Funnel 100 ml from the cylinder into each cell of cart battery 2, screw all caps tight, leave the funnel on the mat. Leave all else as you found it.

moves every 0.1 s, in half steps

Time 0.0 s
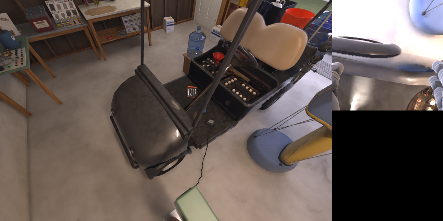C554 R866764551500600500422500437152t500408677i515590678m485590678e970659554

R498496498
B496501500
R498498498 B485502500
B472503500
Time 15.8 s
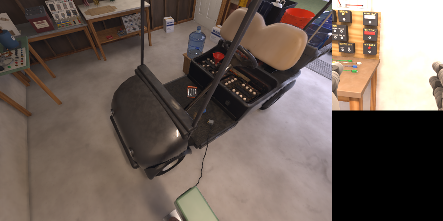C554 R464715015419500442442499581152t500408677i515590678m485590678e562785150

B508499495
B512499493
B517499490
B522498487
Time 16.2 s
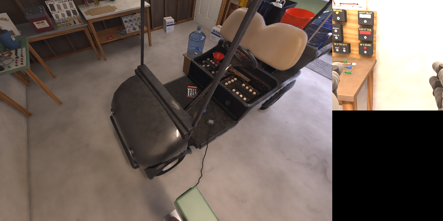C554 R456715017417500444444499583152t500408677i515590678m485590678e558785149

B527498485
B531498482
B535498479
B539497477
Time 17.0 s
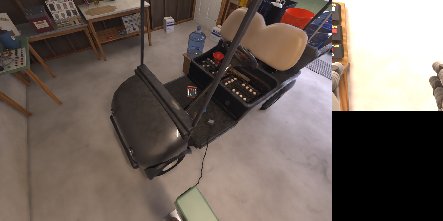C554 R416715029410501456456499590152t500408677i515590678m485590678e537785146

B556495468
B558495467
B559495466
B561495465
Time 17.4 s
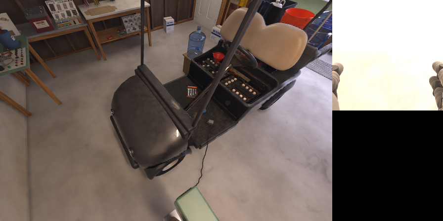C554 R388715042406501466466499594152t500408677i515590678m485590678e520785145

B563495464
B564495463
B564494463
B564494463
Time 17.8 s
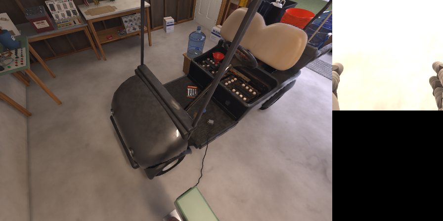C554 R359715059403501477477499597152t500408677i515590678m485590678e502785146

B564495463
B564495463
B563494463
B561494464
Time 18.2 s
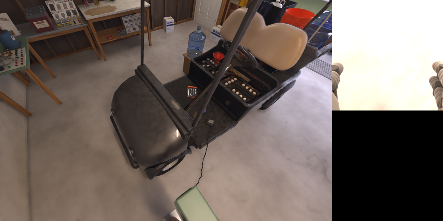C554 R332715079401501488488499599152t500408677i515590678m485590678e485785149

B560495466
B558495467
B555495468
B553496469
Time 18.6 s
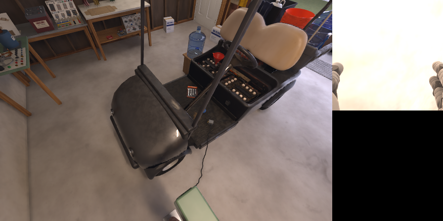C554 R310715100400501499499499600152t500408677i515590678m485590678e469785154

B550496471
B546496473
B543497475
B540498478
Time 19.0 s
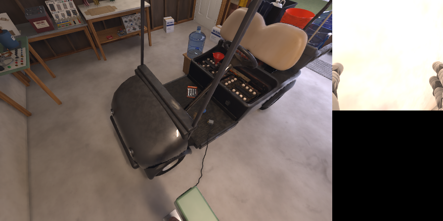C554 R294715118400501507507499600152t500408677i515590678m485590678e457785159

B535498480
B531497482
B527498485
B522499487
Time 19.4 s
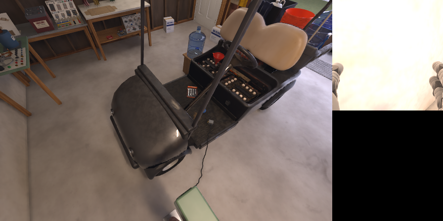C554 R285715130401501512512499599152t500408677i515590678m485590678e448785163

B517499490
B513499493
B508499495
hold
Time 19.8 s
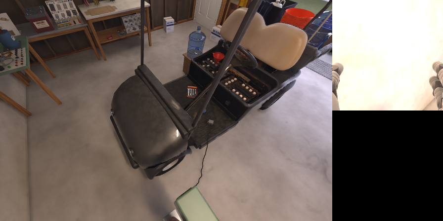C554 R281715135401501514514499599152t500408677i515590678m485590678e445785165

B503500499
B507500496
B511499493
B516499490
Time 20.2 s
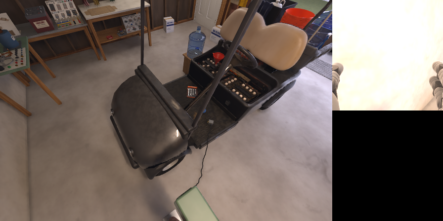C554 R279715139401501516516499599152t500408677i515590678m485590678e443785166

B522499487
B527498484
B531498482
B535498480
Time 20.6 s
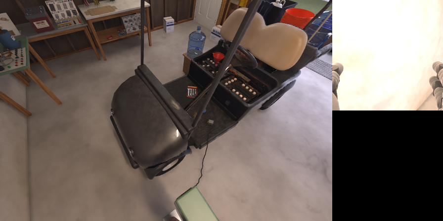C554 R271715152402501521521499598152t500408677i515590678m485590678e437785170

B539497477
B543496474
B547496472
B550496470
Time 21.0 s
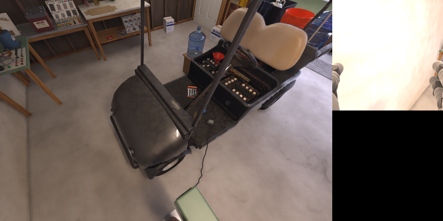C554 R260715173404501529529499596152t500408677i515590678m485590678e427785177

B553496469
B556496467
B558495466
B560495465
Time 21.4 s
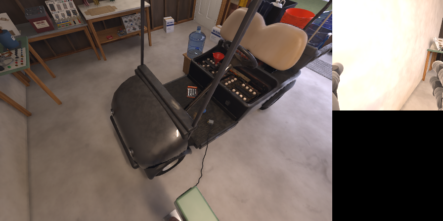C554 R248715200408501538538499592152t500408677i515590678m485590678e416785187

B562495464
B563494463
B564494462
B564495462
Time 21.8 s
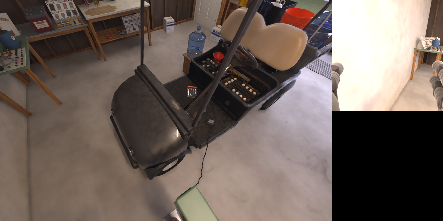C554 R239715233413501549549499587152t500408677i515590678m485590678e404785200

B564494462
B564494462
B564495463
B562495464
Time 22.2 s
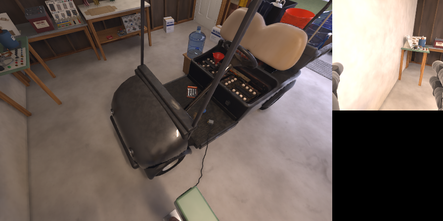C554 R233715266419501559559499581152t500408677i515590678m485590678e393785214

B561494464
B559495465
B556495467
B554495468
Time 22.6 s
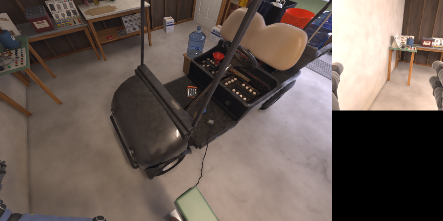C554 R231715297426501567567499574152t500408677i515590678m485590678e385785228

B551496470
B547497472
B544497474
B541497476
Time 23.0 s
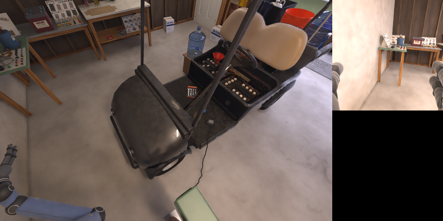C554 R232715322432501573573499568152t500408677i515590678m485590678e379785241

B537497478
B532497481
B527498484
B523499487
